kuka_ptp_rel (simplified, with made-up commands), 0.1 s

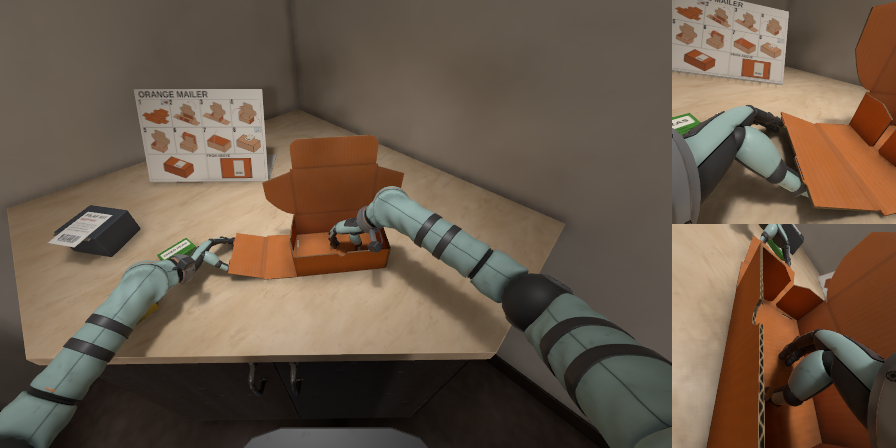R joints 57 25 -47 72 85 -69 -1, 552 -24 15, 1 0 -100, 48 88 0, 44, tips 12 12 104, 18 68 105, 3 68 105. L joints 12 40 -10 94 77 -40 46, 528 261 15, 26 -77 -58, -96 -28 -4, 81, tips 13 11 103, 18 -89 104, 4 -90 105. Torso joints 319. Base. Head 0 41. Camera 101 2 542, 72 0 -70, 0 -100 0

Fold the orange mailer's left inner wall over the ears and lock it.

R: GRIP(38.7)
L: PTP_REL {A1 1.22, A2 -0.86, A3 -1.16, A4 0.23, A5 -0.81, A6 -0.33, A7 0.20}
